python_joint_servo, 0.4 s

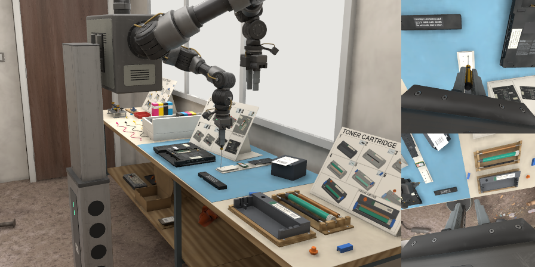R joints 128 40 -123 123 -69 20 -12, 450 -291 1241, 0 0 -100, -1 -100 0, 30. L joints 76 1 -106 70 -70 -8 143, 517 32 943, 0 0 -100, 29 96 0, 14. Torso joints 930. Base. Camera -498 -1609 1457, 47 85 -24, 88 -48 0
right.servo_j([2.236, 0.701, -2.153, 2.144, -1.201, 0.348, -0.205])
right.gripper.move(0.030)
left.servo_j([1.318, 0.010, -1.857, 1.221, -1.215, -0.141, 2.501])
left.gripper.move(0.014)
torso.move(0.930)
base.move(0.000, 0.000, 0.000)

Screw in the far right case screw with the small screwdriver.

right.servo_j([2.236, 0.700, -2.153, 2.143, -1.201, 0.348, -0.205])
left.servo_j([1.337, 0.019, -1.840, 1.251, -1.239, -0.137, 2.521])
left.gripper.move(0.000)
